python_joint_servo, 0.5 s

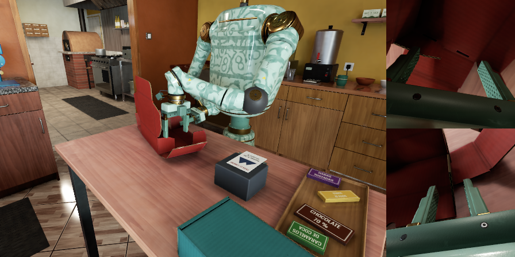R joints 16 30 -92 106 -32 -107 -42, 313 -106 38, 97 -3 -24, -3 -100 0, 40. L joints 42 18 -52 96 88 -132 24, 438 105 81, 3 2 -100, -98 -22 -3, 92. Torso joints 386. Base. Camera 788 832 414, -47 -80 -37, -86 50 2
right.servo_j([0.277, 0.519, -1.609, 1.846, -0.557, -1.859, -0.734])
right.gripper.move(0.040)
left.servo_j([0.740, 0.321, -0.909, 1.677, 1.531, -2.310, 0.424])
left.gripper.move(0.092)
torso.move(0.386)
base.move(0.000, 0.000, 0.000)

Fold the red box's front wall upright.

right.servo_j([0.279, 0.519, -1.605, 1.852, -0.546, -1.858, -0.744])
right.gripper.move(0.000)
left.servo_j([0.738, 0.314, -0.905, 1.644, 1.535, -2.298, 0.395])
